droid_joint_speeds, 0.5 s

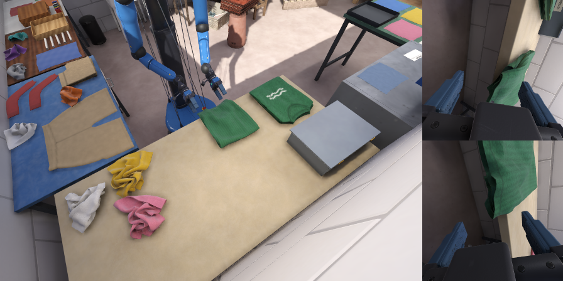R joints -28 -18 90 -62 -27 -18, 470 -113 808, 88 1 -47, 47 0 88, 94. L joints -29 -16 89 -62 -29 164, 475 108 806, 88 1 -48, 48 0 88, 94. Torso joints 737. Base. Camera 1277 -443 1792, -46 24 -85, 55 84 -6

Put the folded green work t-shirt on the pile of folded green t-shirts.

[0.19, 0.27, -0.29, 0.08, 0.17, -0.16, 0.00, 0.21, 0.31, -0.33, 0.09, 0.18, -0.17, 0.00, 0.000, 0.000, 0.000, 0.000]
